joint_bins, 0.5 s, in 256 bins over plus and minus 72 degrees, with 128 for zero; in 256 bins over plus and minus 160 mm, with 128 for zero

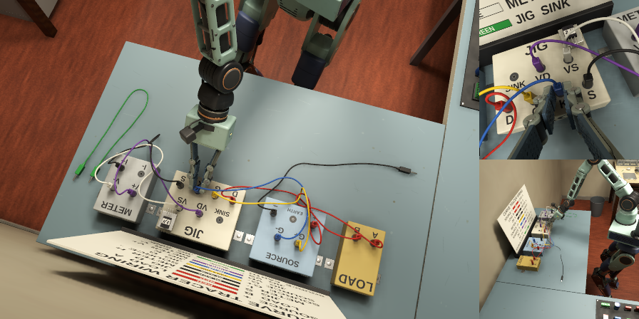R joints 8 44 22 119 19 -21 -32, 612 126 880, 62 17 -77, 27 -96 0, 14. Torso joints 389. Base. Camera 729 342 1772, -23 -18 -95, -58 81 -1

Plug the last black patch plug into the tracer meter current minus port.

130 121 129 134 128 129 129 48 128 128 128 128
